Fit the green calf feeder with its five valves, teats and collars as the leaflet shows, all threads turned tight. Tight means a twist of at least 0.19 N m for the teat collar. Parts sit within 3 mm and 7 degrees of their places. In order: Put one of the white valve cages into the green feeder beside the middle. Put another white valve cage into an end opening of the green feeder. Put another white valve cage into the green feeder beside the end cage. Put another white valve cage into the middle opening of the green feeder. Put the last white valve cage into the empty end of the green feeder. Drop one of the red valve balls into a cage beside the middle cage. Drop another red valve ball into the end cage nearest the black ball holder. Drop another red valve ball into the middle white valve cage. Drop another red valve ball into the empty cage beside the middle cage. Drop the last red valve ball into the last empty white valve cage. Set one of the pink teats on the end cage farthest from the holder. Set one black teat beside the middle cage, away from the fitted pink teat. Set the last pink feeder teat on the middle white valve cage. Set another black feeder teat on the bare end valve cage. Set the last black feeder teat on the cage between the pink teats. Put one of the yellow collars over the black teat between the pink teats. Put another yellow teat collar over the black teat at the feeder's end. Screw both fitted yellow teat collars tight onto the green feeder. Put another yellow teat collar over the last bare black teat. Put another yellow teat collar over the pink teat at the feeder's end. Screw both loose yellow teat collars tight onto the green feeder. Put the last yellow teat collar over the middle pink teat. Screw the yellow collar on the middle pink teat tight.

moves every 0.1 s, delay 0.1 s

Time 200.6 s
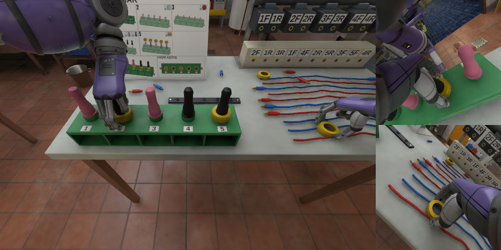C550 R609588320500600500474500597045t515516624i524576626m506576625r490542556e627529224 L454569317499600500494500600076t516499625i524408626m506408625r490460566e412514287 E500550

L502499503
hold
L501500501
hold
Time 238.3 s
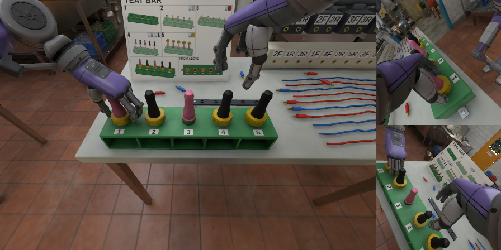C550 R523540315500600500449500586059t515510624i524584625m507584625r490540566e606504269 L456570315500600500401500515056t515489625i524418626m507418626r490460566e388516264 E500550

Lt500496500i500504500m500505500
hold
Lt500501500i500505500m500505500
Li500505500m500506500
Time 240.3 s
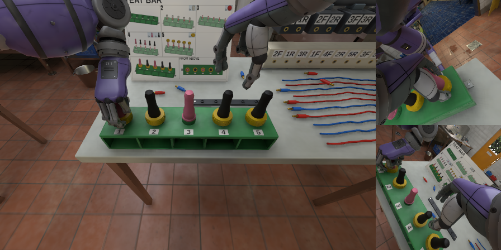C550 R523540316500600500449500586059t515510624i524584625m507584625r490540566e606504269 L456570315500600499496501600041t525484624i524427626m505429625r490459557e412516287 E500550

Lt498498500i500502500m500501500r500500501
Lt500501500i500499500m500499500
Lt500502500i500499500m500499500r500501501
L500500501t499502500i500499500m500499500
Lt500503500i500498500m500498500
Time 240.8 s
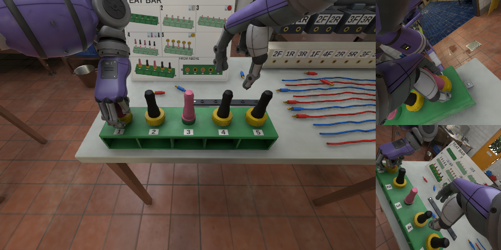C550 R523540315500600500449500586059t515510624i524584625m507584625r490540566e606504269 L455570315500600500497500600046t526486624i524425626m505426626r490458558e412516287 E500550

L500500500500493500500t497506500i500492499m500491499r500501502
L500500500500475500500t494503500i500492499m501490499r500501505e487499492
L500501500500459500500t492500500i500496500m501494500r500501506
L499500500501452500500t494498500m501499500r500500505
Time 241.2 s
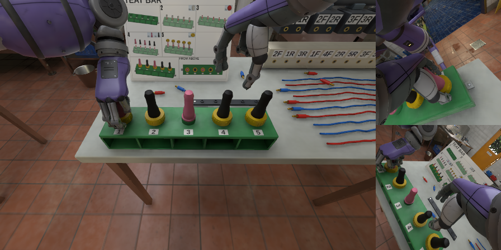C550 R523540315500600500449500586059t515510624i524584625m507584625r490540566e606504269 L456570315500600500483500599058t523491625i524418625m505418625r490460560e410516285 E500550

Re500500500 L500500500501450499500t496498500i500501500r500500503e468501474
L500500500500450499500r500500502
L500500500500457499500
L500500500500477499500t499500500
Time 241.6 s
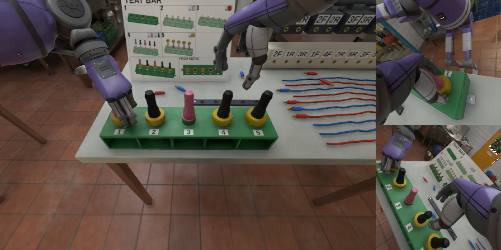C550 R523540316500600500449500586059t515510624i524584625m507584625r490540566e606504269 L455570316500600500424500565056t516489624i524418625m506417625r490460565e398517276 E500550

hold
L501500500500499500500
hold
hold
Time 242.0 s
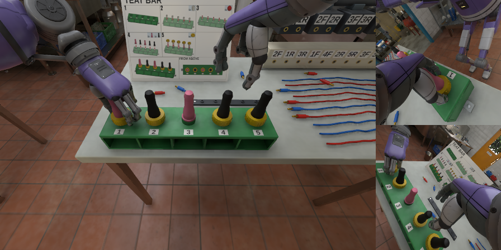C550 R523540316500600500449500586059t515510624i524584625m507584625r490540566e606504269 L456570315500600500412500548056t515489624i524418625m506417625r490460566e394517272 E500550

Lt500496500i500505500m500504500
Lt500495500m500505500
Lt499500500i500505500
Lt500501500i500505500m500504500
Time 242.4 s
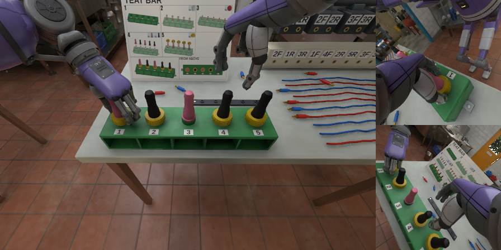C550 R523540316500600500449500586059t515510624i524584625m507584625r490540566e606504269 L456570315500600500412500548051t515487625i524422625m506421625r490460566e394517272 E500550

Li500505500m500504500
L500500500500503500500i500505500m500504500e503496502
L500500500500520500500i500499500m500504500e513496513
L499500500500537500500i500499500m500501500
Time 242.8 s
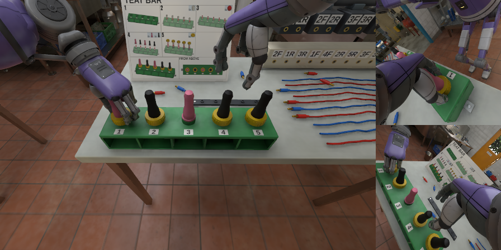C550 R523540315500600500449500586059t515510624i524584625m507584625r490540566e606504269 L456569315500600500414500551048t515488625i524425626m506425625r490460566e394516272 E500550

L499500500500547500500t500491499i500505499m500503499r500500499
L500500500500549500500t501482498i499510499m500507498r500500497e532498527
L500500500500549501500t501476496i499513498m500511497
L499500500500545501500i499513497r500500497
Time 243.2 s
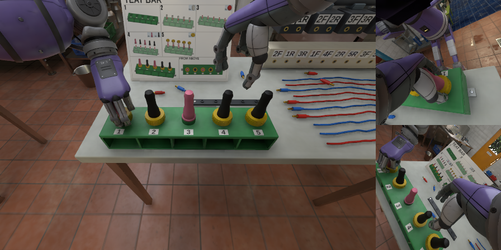C550 R523540315500600500449500586059t515510624i524584625m507584625r490540566e606504269 L456570315501600500463500593044t519485624i523425626m505427625r490460564e405517282 E500550

L499500500499530500500t494479496r500500497
Lt490480496e508498505
L501500501500503500500t486480496r500500497
hold
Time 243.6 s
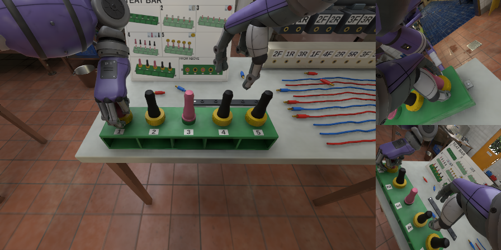C550 R523540315500600500449500586059t515510624i524584625m507584625r490540566e606504269 L455570315500600499496501600042t525483624i523426625m505427625r490460560e412516287 E500550

Lt490486498i500509499m501507498
Lt496495500i500503500m500502500r500500501
Lt500501500i500499500m500499500
Lt500501500m500499500
L500500500t499502500i500499500m500498500
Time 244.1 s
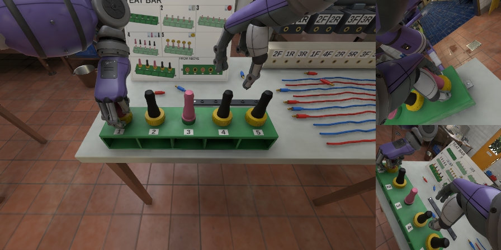C550 R523540315500600500449500586059t515510624i524584625m507584625r490540566e606504269 L455570315500600500497500600045t526485624i523424626m504426625r490460560e412516287 E500550

Lt499502500i500498500m500498500
Lt497506500i500494500m500493500r500500501
Lt494507500i500492500m501492500r500500504
Lt493504500r500500505
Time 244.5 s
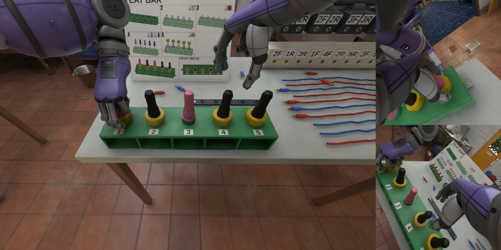C550 R523540315500600500449500586059t515510624i524584625m507584625r490540566e606504269 L455570315500600500497500600054t524489624i523420626m504420625r490460561e412516287 E500550

Lt494501500i500498500m501497500
L500499500t496499500m501499500r500500502
L500493500t497499500r500500501
L500485500r500500501
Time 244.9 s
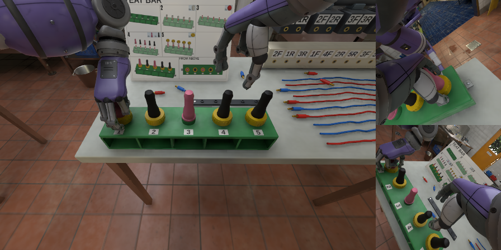C550 R523540315500600500449500586059t515510624i524584625m507584625r490540566e606504269 L455569315500600500497500600060t517491624i523416626m506416625r490460565e412516287 E500550

L500475500e503479497
L500468500e505474497
L501462500e504478496
L500463500500499500500e504482497
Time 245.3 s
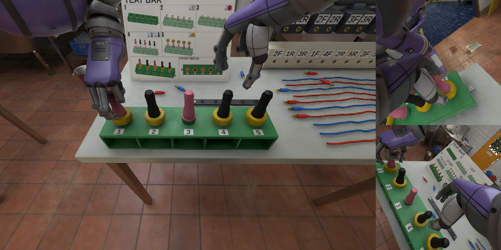C550 R523540315500600500449500586059t515510624i524584625m507584625r490540566e606504269 L455558315500600500497500600060t515491624i523416626m506416625r490460566e413509286 E500550

L501470500500492501500e501485495
L502480500500483501500e497489494
L506485500500476500500e493495494
L510485500500472500500
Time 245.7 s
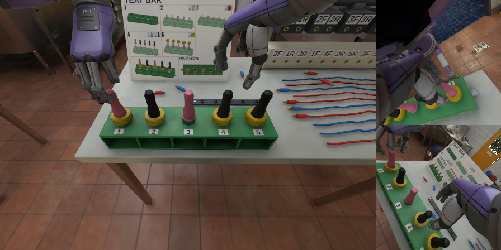C550 R523540315500600500449500586059t515510624i524584625m507584625r490540566e606504269 L456547315500600500481500598060t515491624i523416626m506416625r490460566e413503284 E500550

L514488500500471500500
L517491500500471500500
L519495500500471500500
L520498500500471499500e488504493
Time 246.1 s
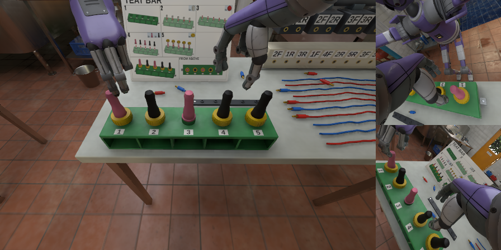C550 R523540316500600500449500586059t515510624i524584625m507584625r490540566e606504269 L462543315499600500444500583060t515491624i523416626m506416625r490460566e410502281 E500550

L520500500501471499500e486511494
L520502500501471500500e486513494
L520503500500471500500
L519505500500471499500
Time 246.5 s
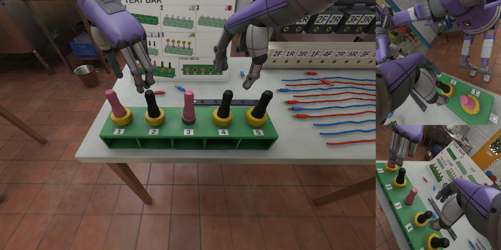C550 R523540315500600500449500586059t515510624i524584625m507584625r490540566e606504269 L471542315499600500415499553060t515491624i523416626m506416625r490460566e405504279 E500550

L516509499500470499500
L514513499500471499500
L509514500500475500500e489496488
L505514500501480500500e491497490
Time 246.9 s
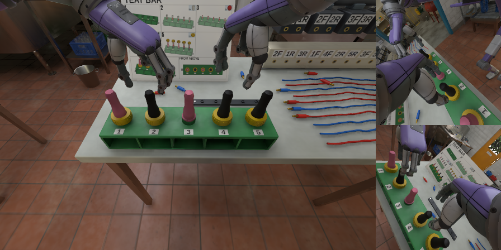C550 R523540315500600500449500586059t515510624i524584625m507584625r490540566e606504269 L477546315500600500401500515060t515491624i523416626m506416625r490460566e400505275 E500550

L502517500501488500500e493502494
L501523500e497508500
L500529500e499511503
L500534500e497513502
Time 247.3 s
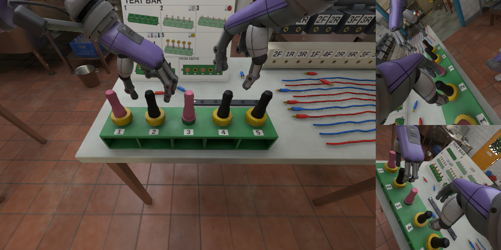C550 R523540315500600500449500586059t515510624i524584625m507584625r490540566e606504269 L478554316500600500400500500060t515491624i523416626m506416625r490460566e398506272 E500550

L500532500e498514503
L500528500e499512503
L500521499e500507502
L499515500
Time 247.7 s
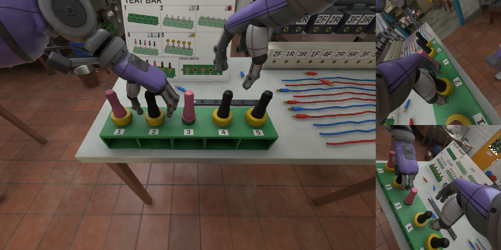C550 R523540316500600500449500586059t515510624i524584625m507584625r490540566e606504269 L478567315500600500400500500060t515491624i523416626m506416625r490460566e397511273 E500550

L500507500
hold
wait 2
Lt500495500i500504500m500505500
hold
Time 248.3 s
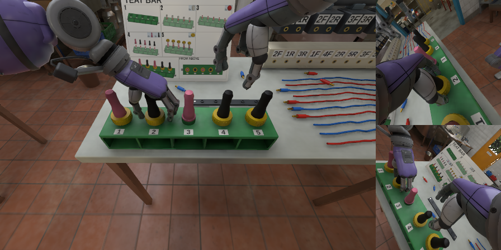C550 R523540315500600500449500586059t515510624i524584625m507584625r490540566e606504269 L478570315500600500400500500060t515491624i523416626m506416625r490460566e397512274 E500550

Lt500495500i500505500m500505500
Lt500501500i500505500m500505500
Li500505500m500505500
Li500506500m500505500
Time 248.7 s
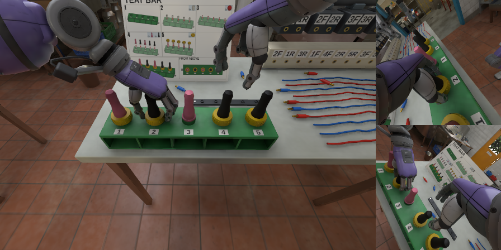C550 R523540315500600500449500586059t515510624i524584625m507584625r490540566e606504269 L478570315500600500400500500050t515487625i523422626m506423625r490460566e397512274 E500550

Li500506500m501500500
L499500500500504500500i500506500m500499500
L499501500500521500500t500491499i500504499m500504499r500500499
L499501500499541500500t501482498i499508498m499509498r500500497e521511522
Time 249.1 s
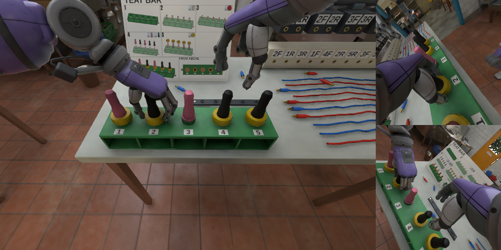C550 R523540315500600500449500586059t515510624i524584625m507584625r490540566e606504269 L478569315500600500400500502048t515488625i524427626m507424625r490460566e397512274 E500550

L500501500499552500500t501476496i499512497m500512497
L500500500499552500500t497478496i499514497r500500497e537506529
L500500499500534500500t493479496r500500497
Lt489480496i499512497r500500497
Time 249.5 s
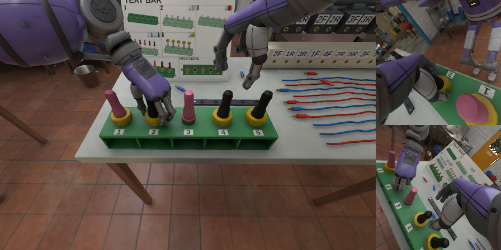C550 R523540316500600500449500586059t515510624i524584625m507584625r490540566e606504269 L478570315500600499420500560042t523484624i524427625m506427625r490460563e408517284 E500550

L500500501500503500500t485480496r500500497
Lt484480496r500499497
Lt483480496
Lt493486498i500509499m501507498
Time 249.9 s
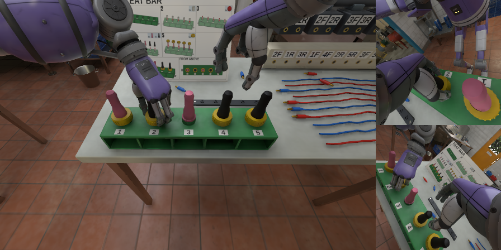C550 R523540316500600500449500586059t515510624i524584625m507584625r490540566e606504269 L478570315500600499428501569041t526483624i523427625m505427625r490460559e410517286 E500550

Lt495495500i500503500m500502500r500501501
L500500501t500501500i500499500m500499500
Lt499501500i500499500m500499500
Lt499502500i500498500m500498500
Lt499502500i500498500m500498500
Lt497505500i500493500m500493500r500500501
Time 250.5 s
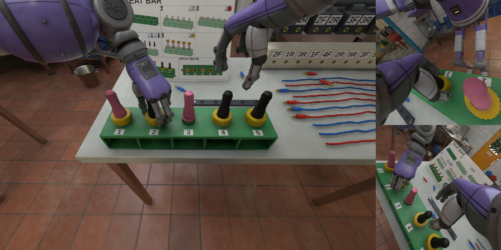C550 R523540316500600500449500586059t515510624i524584625m507584625r490540566e606504269 L478570315500600500428501569046t526486624i524425626m505425625r490460559e410517286 E500550

Lt494506500i500492500m501491500r500500504
Lt492503500r500500505
Lt493501500r500500505
L500498500t495500500
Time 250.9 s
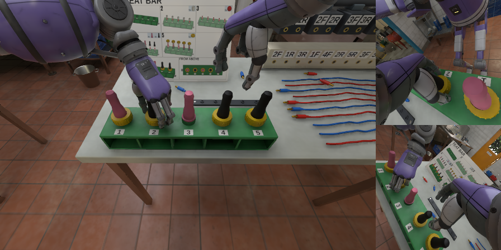C550 R523540316500600500449500586059t515510624i524584625m507584625r490540566e606504269 L478570315500600500428501570059t520491624i524417626m506417625r490460562e410517286 E500550

L500487500
L500474500r500500501
L500461500
L500454500500499501500e504477497
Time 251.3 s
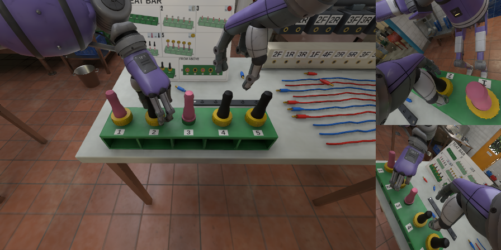C550 R523540316500600500449500586059t515510624i524584625m507584625r490540566e606504269 L478565315500600500428501570060t516491624i524416626m506416625r490460565e411515286 E500550

L498454500500494500500e499476493
L495462499500487500500
L492473499500480500500
L491486499500475500500
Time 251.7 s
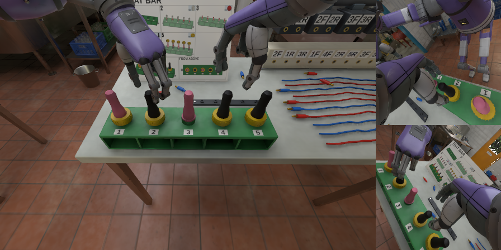C550 R523540316500600500449500586059t515510624i524584625m507584625r490540566e606504269 L477547315500600500422500563060t516491624i524416626m506416625r490460566e409507283 E500550

L490493499500472500500
L489496499500471500500
L489497499500472500500
L489497499500472500500
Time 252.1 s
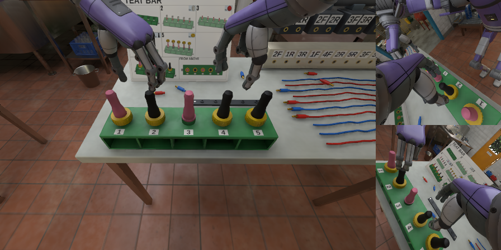C550 R523540316500600500449500586059t515510624i524584625m507584625r490540566e606504269 L473543315500600500405500530060t516491624i524416626m506416625r490460566e400505275 E500550

L489497499500471500500e480504479
L489497499500471500500e481508480
L490497499501471500500e483506480
L490497499501471500500e485507482
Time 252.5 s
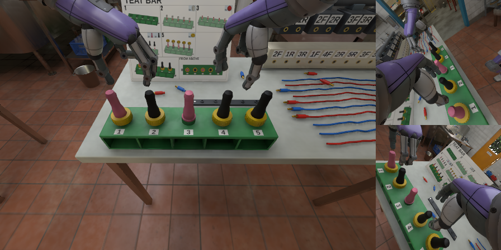C550 R523540316500600500449500586059t515510624i524584625m507584625r490540566e606504269 L469541314500600500401500489060t516491624i524416626m506416625r490460566e392507266 E500550

L489497499500471500500e487505483
L489497499500471500500e489505485
L489497499500471500500e491505487
L490497499500471500500e493507491
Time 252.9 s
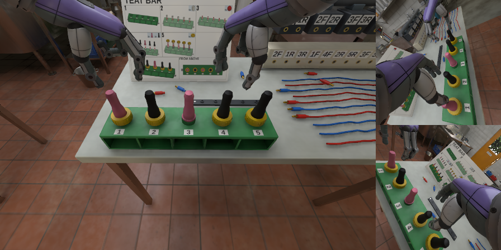C550 R523540316500600500449500586059t515510624i524584625m507584625r490540566e606504269 L464540314500600500413500450060t516491624i524416626m506416625r490460566e386509259 E500550

L490497499500472500500
L490497500500474500500
L492498500500479500500e498502498
L495499499500485500500
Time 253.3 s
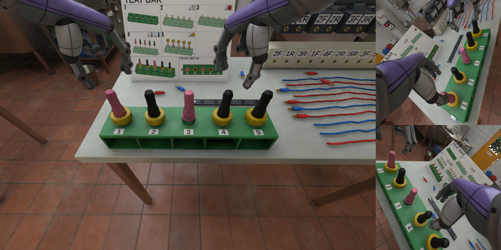C550 R523540315500600500449500586059t515510624i524584625m507584625r490540566e606504269 L460538314500600500439500421060t516491624i524416626m506416625r490460566e384510255 E500550

L498500500500492500500
hold
L500500500
hold
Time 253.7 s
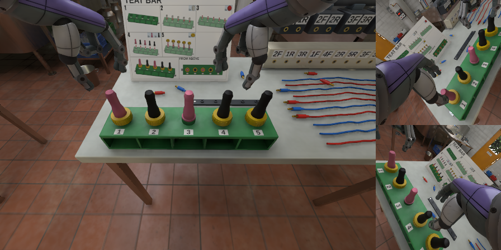C550 R523540315500600500449500586059t515510624i524584625m507584625r490540566e606504269 L458539313500600500451500413060t516491624i524416626m506416625r490460566e384511255 E500550

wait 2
B500502500
B500505500
B500507500
B500509500
B500511500
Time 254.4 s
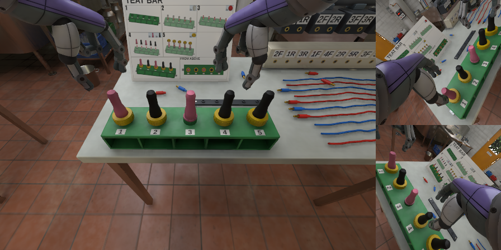C550 R523540316500600500449500586059t515510624i524584625m507584625r490540566e606504269 L458538313500600500451500413060t516491624i524416626m506416625r490460566e384511255 E500550

B500512500
B500514500
B500516500
B500518500
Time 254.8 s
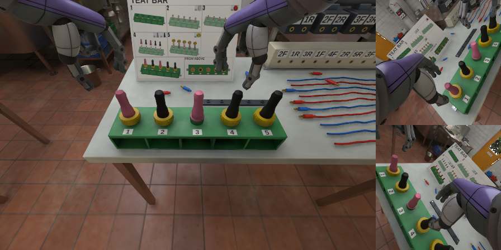C550 R523540315500600500449500586059t515510624i524584625m507584625r490540566e606504269 L458538313500600500451500413060t516491624i524416626m506416625r490460566e384511255 E500550

B500519500
B500521499
B499523499
B499525500
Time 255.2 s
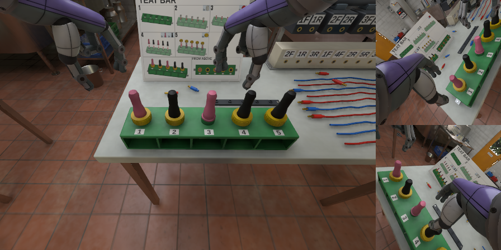C550 R523540315500600500449500586059t515510624i524584625m507584625r490540566e606504269 L459538313500600500451500413060t516491624i524416626m506416625r490460566e384511255 E500550

B500527500
B500528500
B500529500
B499531500
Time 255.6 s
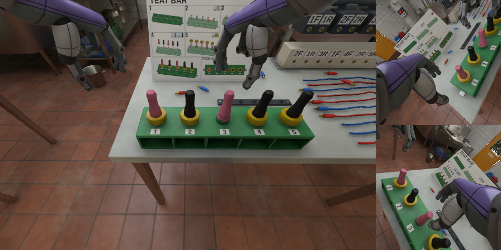C550 R523540315500600500449500586059t515510624i524584625m507584625r490540566e606504269 L459539313500600500451500413060t516491624i524416626m506416625r490460566e384511255 E500550

B499532500
B500533499
B500534500
B500536500
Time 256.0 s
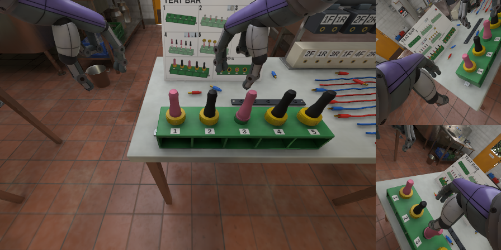C550 R523540316500600500449500586059t515510624i524584625m507584625r490540566e606504269 L459538313500600500451500413060t516491624i524416626m506416625r490460566e384511256 E500550

B499537500
B499538499
B500539499
B500540500
